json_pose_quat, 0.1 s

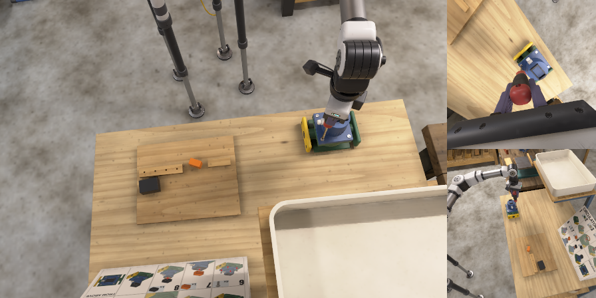R 842 75 235, 1 1 -100, -66 75 0, 31. Base. Camera 1072 -254 995, -34 6 -94, 43 90 -9
{"arm": {"position": [0.842, 0.075, 0.235], "rotation": [0.009, -0.350, 0.937, 0.004], "gripper": 0.031}, "base": [0.000, 0.000, 0.000]}

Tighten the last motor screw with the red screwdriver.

{"arm": {"position": [0.841, 0.074, 0.234], "rotation": [0.001, -0.155, 0.988, 0.001], "gripper": 0.022}}
